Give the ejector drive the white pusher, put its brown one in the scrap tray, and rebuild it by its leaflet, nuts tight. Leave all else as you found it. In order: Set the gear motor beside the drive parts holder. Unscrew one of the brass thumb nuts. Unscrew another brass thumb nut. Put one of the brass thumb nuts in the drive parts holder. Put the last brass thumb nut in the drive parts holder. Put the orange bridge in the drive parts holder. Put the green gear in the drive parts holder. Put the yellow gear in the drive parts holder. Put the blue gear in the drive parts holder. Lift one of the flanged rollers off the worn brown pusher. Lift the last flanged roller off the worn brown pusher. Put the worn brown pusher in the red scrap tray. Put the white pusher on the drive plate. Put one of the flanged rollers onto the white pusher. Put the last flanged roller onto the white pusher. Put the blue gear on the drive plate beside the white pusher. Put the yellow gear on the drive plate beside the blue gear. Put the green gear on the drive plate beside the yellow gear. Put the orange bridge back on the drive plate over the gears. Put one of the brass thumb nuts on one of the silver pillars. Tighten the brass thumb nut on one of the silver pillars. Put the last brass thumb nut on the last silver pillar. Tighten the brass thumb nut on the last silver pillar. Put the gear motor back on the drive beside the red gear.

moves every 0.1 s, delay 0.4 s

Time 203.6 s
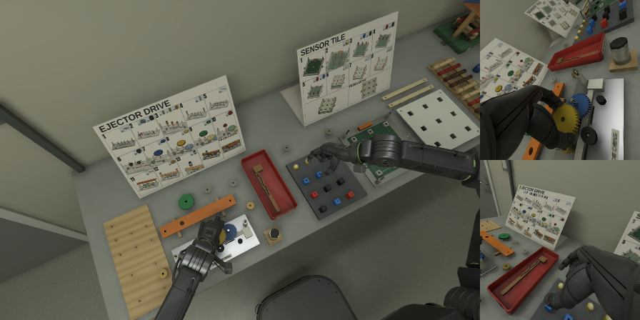C566 R559696332460586469439500579031t513510605i512570605m505537562r492534555l482533550e663660303 L482722284500600500478500402046t513490604i520431605m506431605r491465548l482466543e456657193

L501507499
L500506499
hold
hold
hold
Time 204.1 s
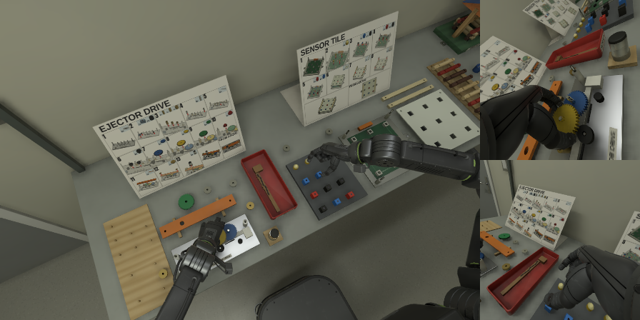C566 R559696332460586469439500579031t513510605i512570605m505537562r492534555l482533550e663660303 L483725284500600500478500402046t513490604i520431605m506431605r491465548l482466543e456658193

Lt500490499i500505500m500505500r500499500l500499500
Lt500498500i500501500m500501500r500499500l500499500
Lt500501500i500499500m500499500r500501500l500501500
Lt500501500i500498500m500499500r500501500l500501500
Lt500502500i500498500m500498500
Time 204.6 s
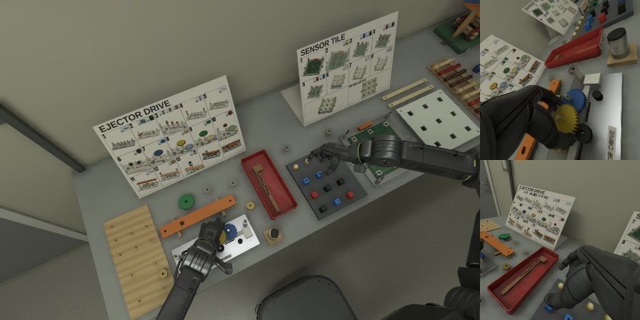C566 R559696332460586469439500579031t513510605i512570605m505537562r492534555l482533550e663660303 L482726284500600500478500402046t513490604i520431605m506431605r491465548l482466543e456658194

Lt500502500i500497500m500497500
L501500499t500507500i500492500m500493500r500500502l501500501
Li499491500m500495500r500500503l501500503
Li499492500r500501503
Li499495500r500500505l500501505
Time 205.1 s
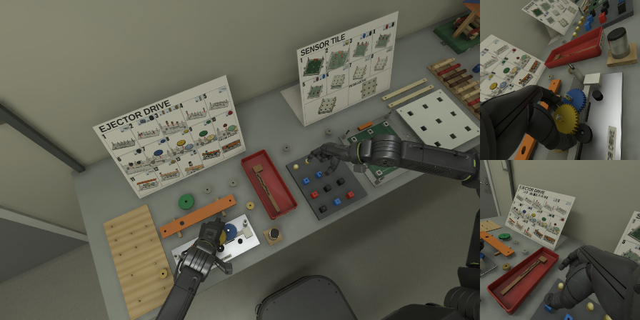C566 R559696332460586469439500579031t513510605i512570605m505537562r492534555l482533550e663660303 L482726284500600500478500402050t513492604i520429605m506429605r491466548l481466543e456658194

L500496500l500501503
L499485502i500499500l500501503e501492502
L493477507i501503500r500500502
L482477519i501504500
L471483531
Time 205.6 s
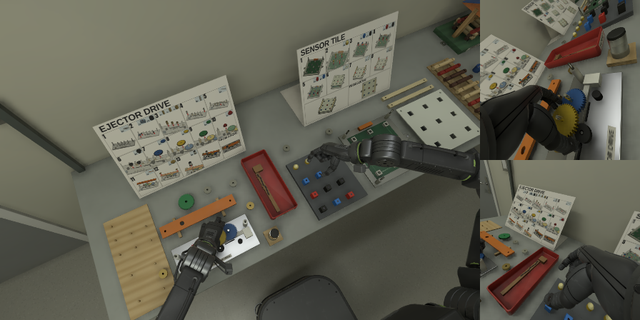C566 R559696332460586469439500579031t513510605i512570605m505537562r492534555l482533550e663660303 L482726284500600500478500402065t513499604i519419605m506423605r492466553l482467548e456658193

L462491540500501500500
L458496544
L456499545
L457501545e510512545
L458505543e513514547
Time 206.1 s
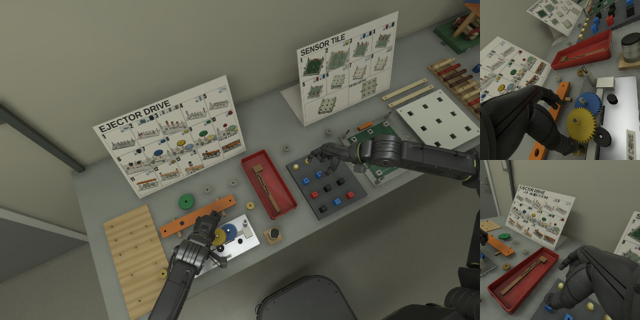C566 R559696332460586469439500579031t513510605i512570605m505537562r492534555l482533550e663660303 L476719290500600500478500402064t513499604i520422605m506423605r492466555l482468550e457656199

L464509537
L475516526
L485518515
L493513506
hold
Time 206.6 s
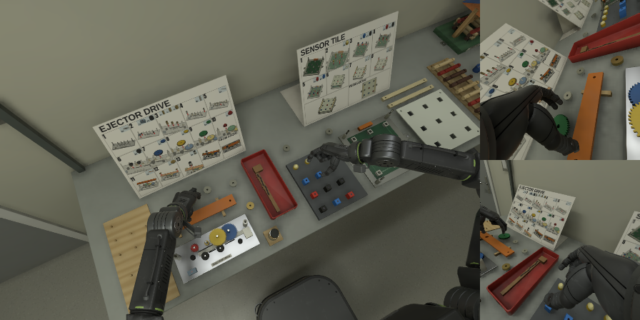C566 R559696332460587469439500579031t513510605i512570605m505537562r492534555l482533550e663660303 L459720309500600499477499403064t513499604i520422605m506423605r492466555l482468550e461660217

hold
L501500499
hold
L501500499
L501506498
